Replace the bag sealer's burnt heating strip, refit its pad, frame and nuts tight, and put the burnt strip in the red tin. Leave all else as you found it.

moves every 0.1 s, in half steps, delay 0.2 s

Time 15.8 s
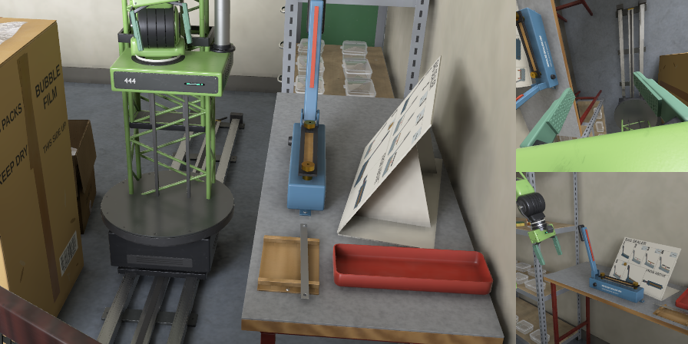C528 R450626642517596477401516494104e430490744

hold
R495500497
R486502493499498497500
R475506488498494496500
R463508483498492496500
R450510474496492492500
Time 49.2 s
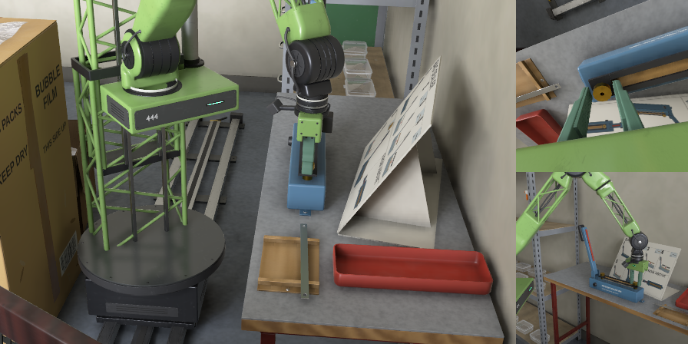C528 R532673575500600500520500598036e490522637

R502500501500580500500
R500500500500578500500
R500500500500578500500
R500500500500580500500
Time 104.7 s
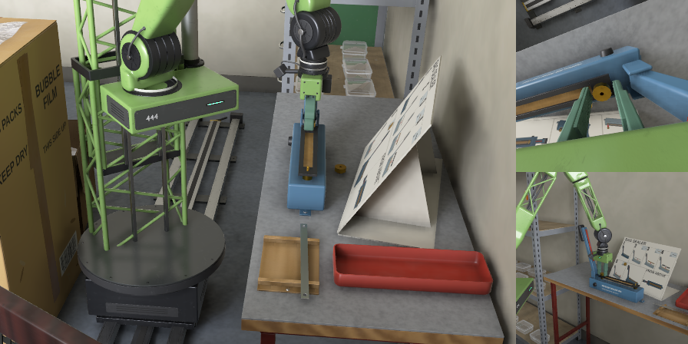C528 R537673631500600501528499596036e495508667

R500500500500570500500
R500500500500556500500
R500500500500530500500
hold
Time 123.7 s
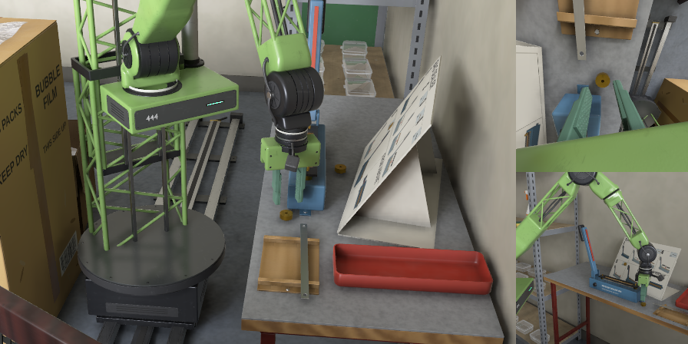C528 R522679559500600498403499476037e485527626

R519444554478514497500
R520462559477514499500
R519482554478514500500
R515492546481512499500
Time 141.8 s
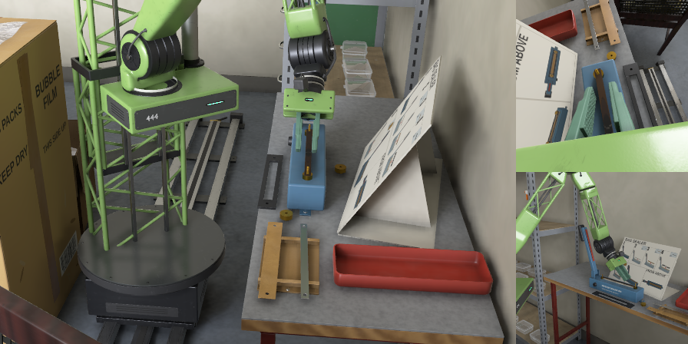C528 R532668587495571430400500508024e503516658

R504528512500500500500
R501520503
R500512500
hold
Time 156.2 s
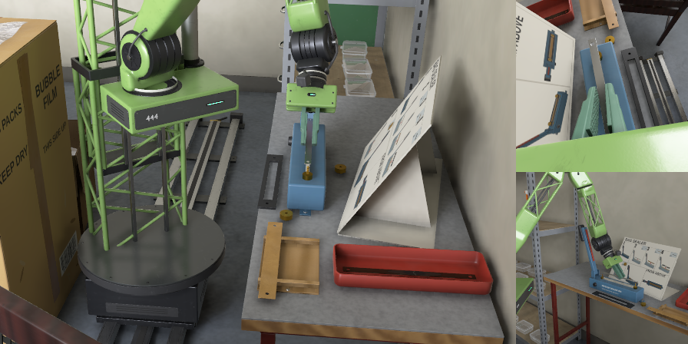C528 R534669594495576436400501508013e503514663

hold
hold
R500504500
R500508500
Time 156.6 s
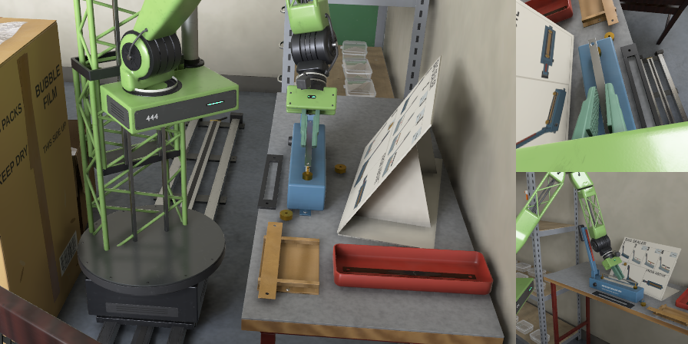C528 R534670594495577436400500508012e504514663

R500510500
R500510500
hold
hold
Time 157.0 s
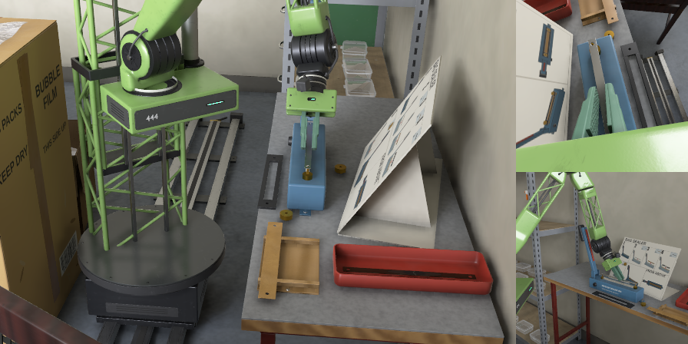C528 R534672594495577436400501508012e506516661

hold
hold
R500508500
R500514500
R500516500
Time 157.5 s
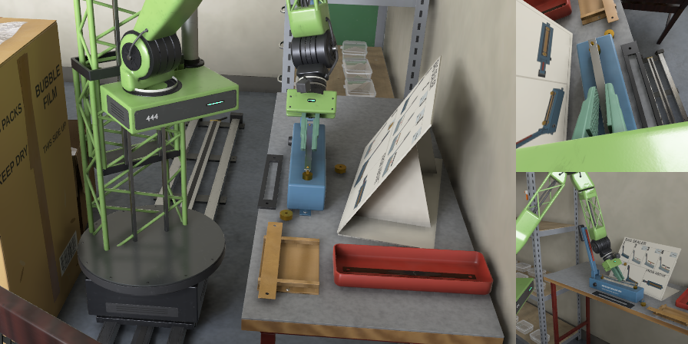C528 R534673594495577436400500508012e506516661

R500512500500500500510
R500508500
hold
hold
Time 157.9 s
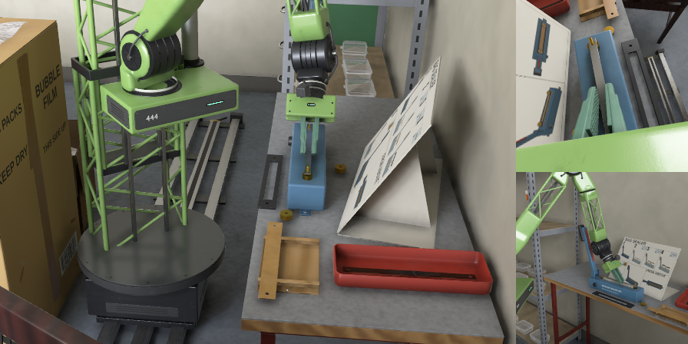C528 R534676594495577436400500508020e508518659

hold
hold
R500492500
R499482497
R497468493
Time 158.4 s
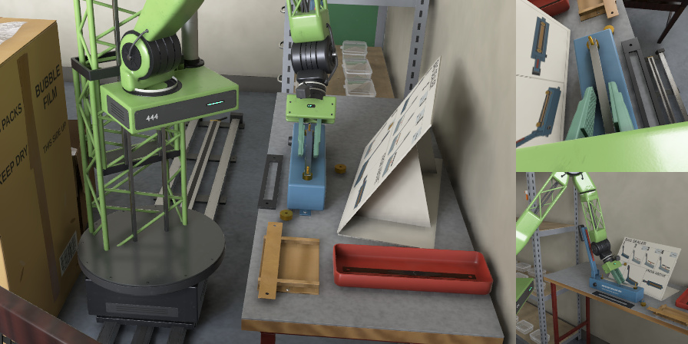C528 R534676594495577436400500508023e508518659

R495458482
R489456459
R483462433500500500514
R479472413
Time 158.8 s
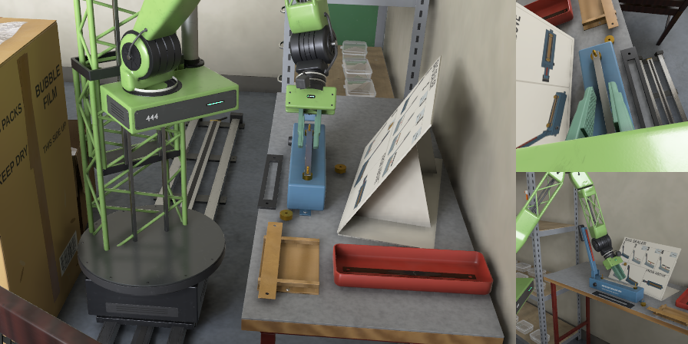C528 R533668592495577436400500508023e503514662

R477480405
R475488401
R472492402
R472494402
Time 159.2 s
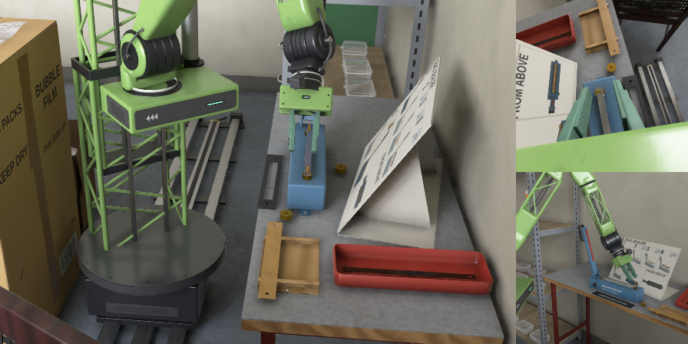C528 R528663572495577436400500508037e494513656

R475498401
R475500401
R475504401
R474506403
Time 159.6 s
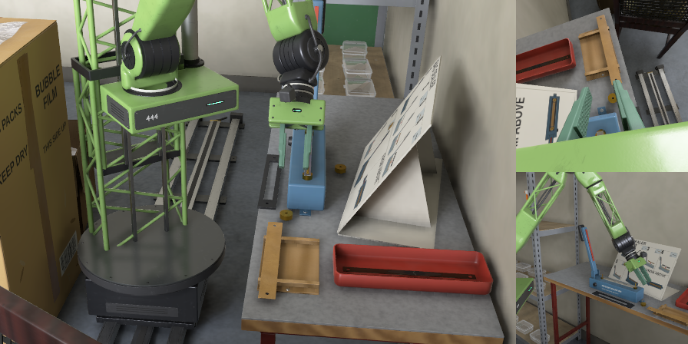C528 R522662551495577436400500508037e489516645

R474512403
R476520404
R476530407
R479542416
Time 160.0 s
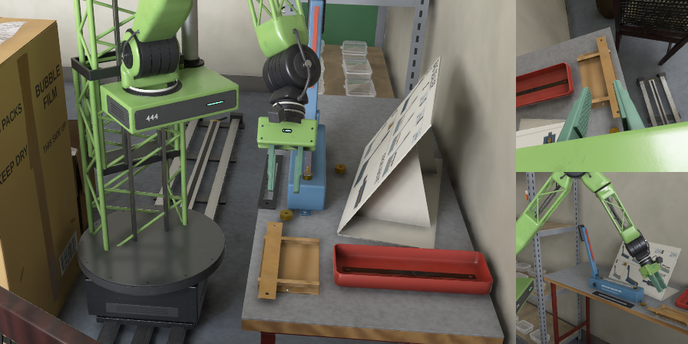C528 R517664529495577436400500508037e485523632

R482552430
R489556452
R494552474
R498538489
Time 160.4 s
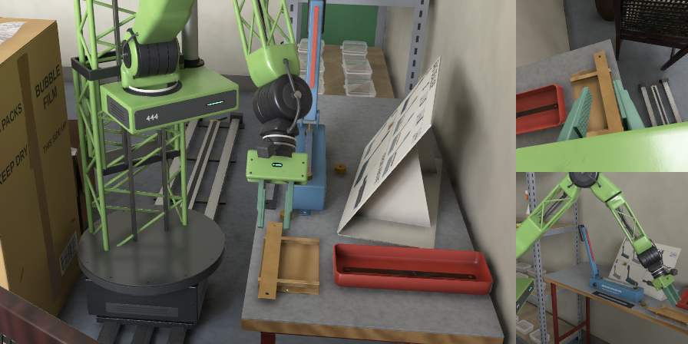C528 R512674512495577436400500508037e483533618

R499528494
hold
R500504500
hold
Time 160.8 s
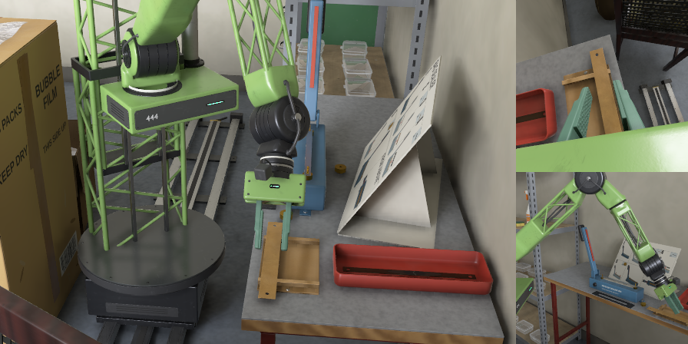C528 R512682510495577436400500508037e485540612

hold
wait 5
R500508500
R500518500
R500530500
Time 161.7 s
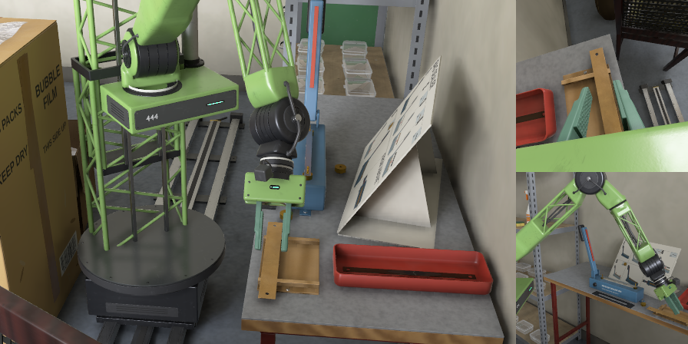C528 R512682510495577436400501508037e485540611

R500534500
R500530500
R502522501
hold
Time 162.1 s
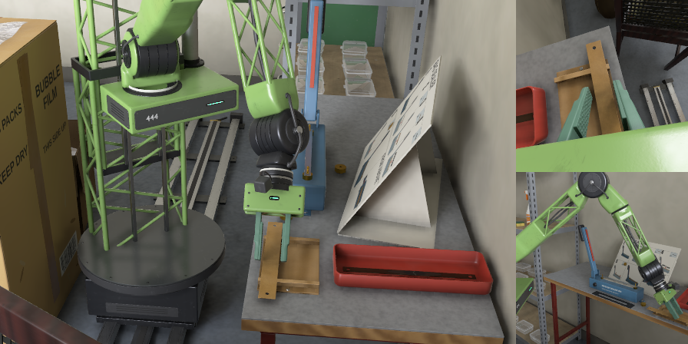C528 R512688510495577436400500508037e486543609

R500504500
hold
R500500500500500500479
hold
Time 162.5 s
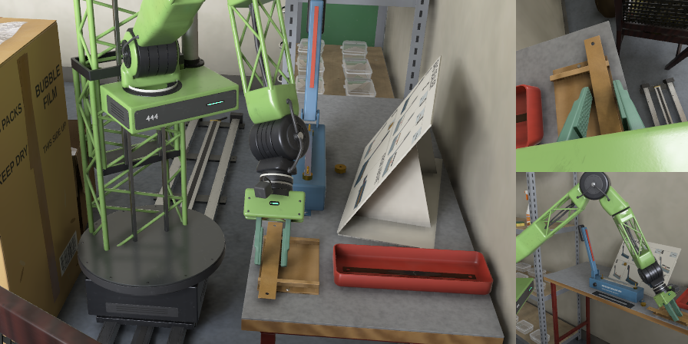C528 R512690510495577436400500508037e487545607

hold
hold
hold
hold
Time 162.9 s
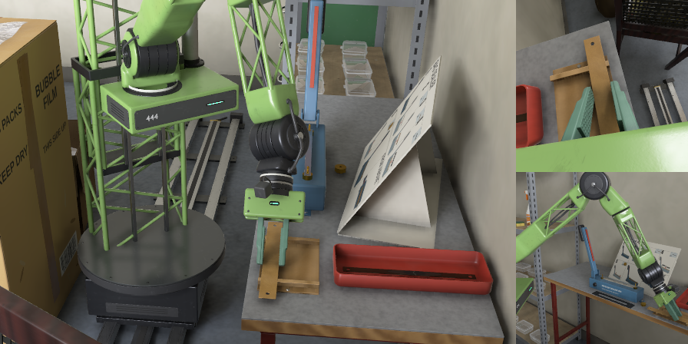C528 R512690510495577436400500508029e487545607

hold
hold
R499490502
R499476502
R500458507
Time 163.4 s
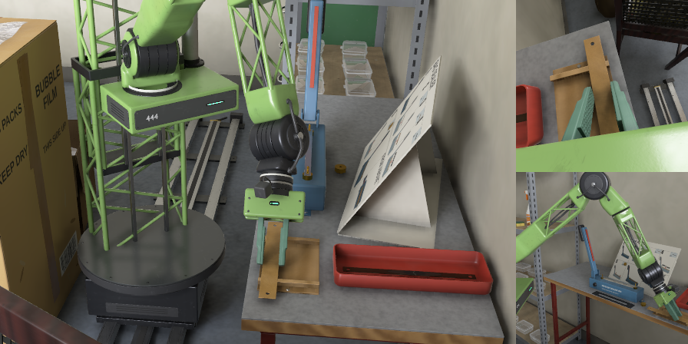C528 R512690510495577436400500508029e487545608

R504444515
R510430538
R516430562
R521440579
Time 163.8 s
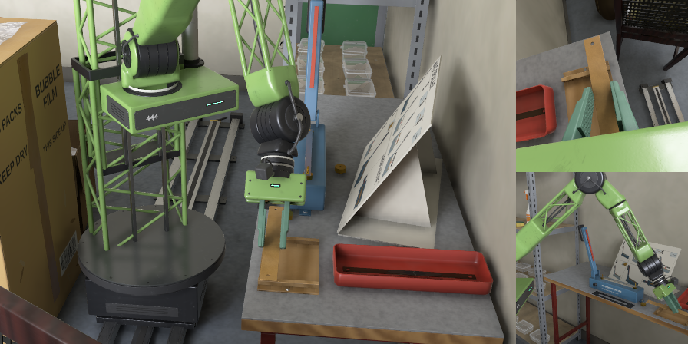C528 R513678514495577436400501508029e485536615

R525456592
R527470600502500501500
R526482604
R526490604
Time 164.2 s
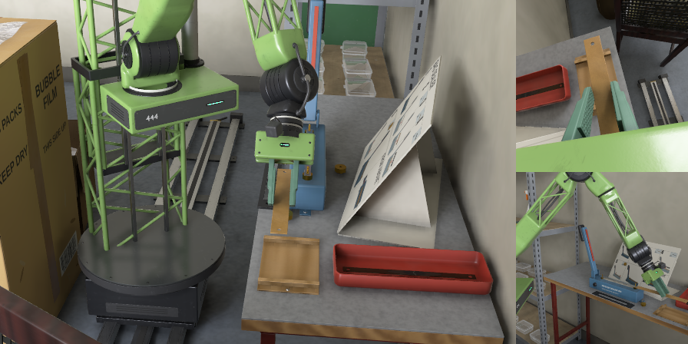C528 R518667533495576436400501508029e487524631

R528496606
R528500606
R528502606
R528502606
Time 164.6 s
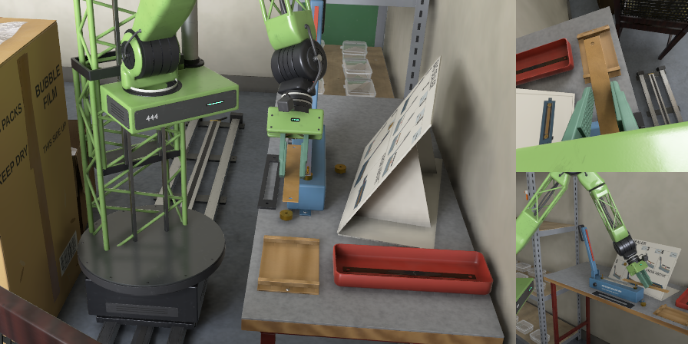C528 R524666556495577436400500508029e491518644

R528502606
R525504602
R526508597
R522510585
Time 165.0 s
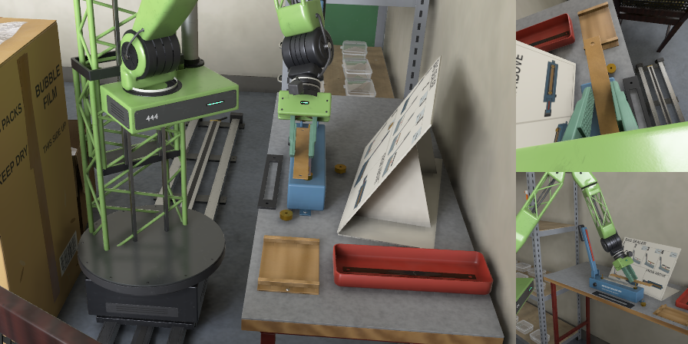C528 R529666577495577436400500508029e496515653

R516510569
R511514541
R507516519
R502512504
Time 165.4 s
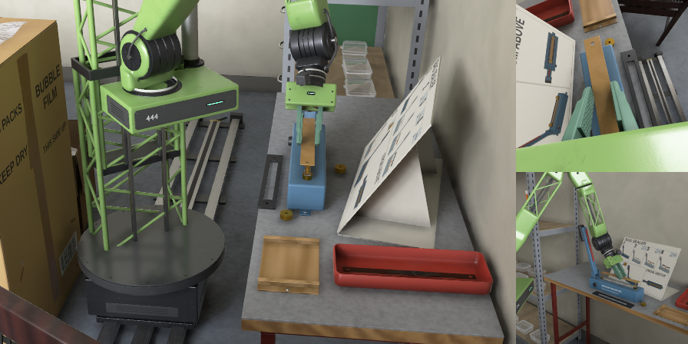C528 R533668593495577436400500508029e501513663

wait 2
R500500500
hold
R500504500
R500508500
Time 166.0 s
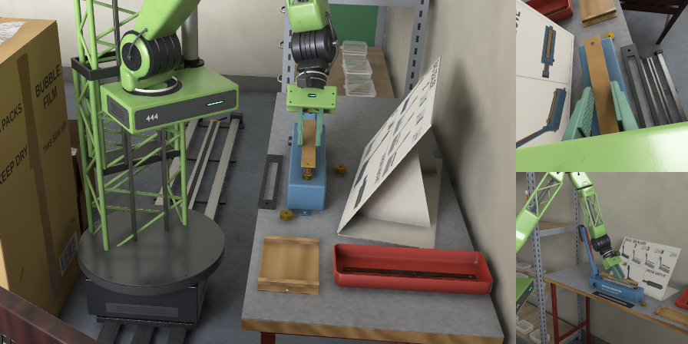C528 R534670595495577436400500508029e504514663

R500510500
R500510500
hold
hold
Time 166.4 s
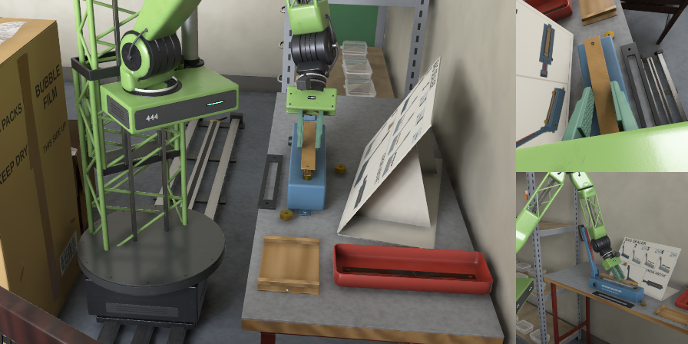C528 R534672595495577436400500508029e505515662

hold
hold
R500506500
R500512500
R500516500
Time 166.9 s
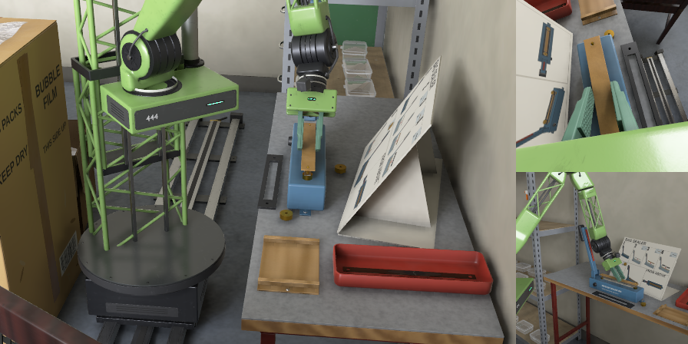C528 R534672595495577436400500508029e505515662

R500512500500500500510
R500506500
hold
hold
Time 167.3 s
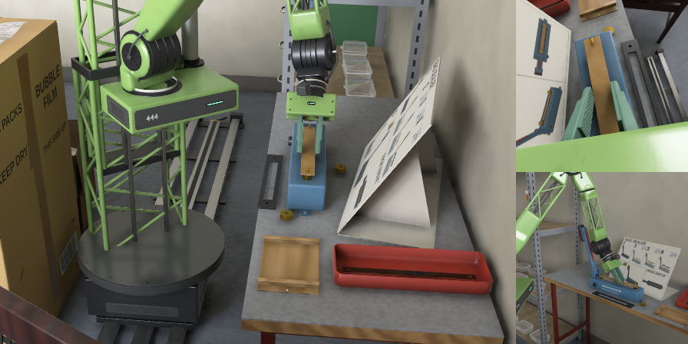C528 R534675595495577436400500508032e507517660

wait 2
R500492500
R497480501
R490466500
R478460497503500499508
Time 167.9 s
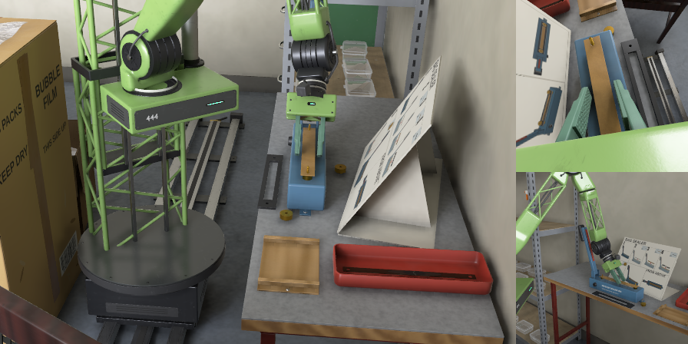C528 R534674595495577436400500508039e506516661

R448470491507502500500
R422488486508502498500
R420524487508502498500
R433552489507500500500
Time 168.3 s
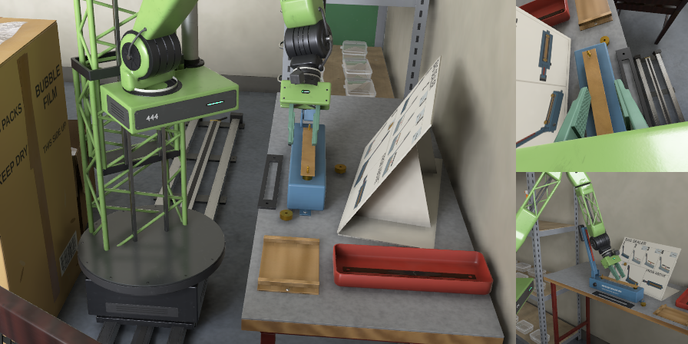C528 R528667594495578438400500508046e498511663

R460566492506500502500
R479562498
R493546500
R497530501
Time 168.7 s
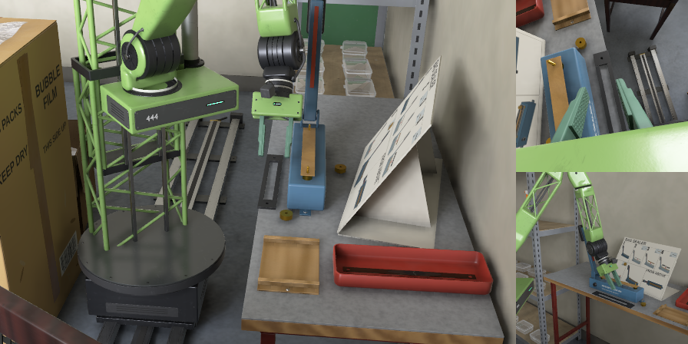C528 R513678591495582443400500509047e496516651

R499512502
R502506501
hold
hold
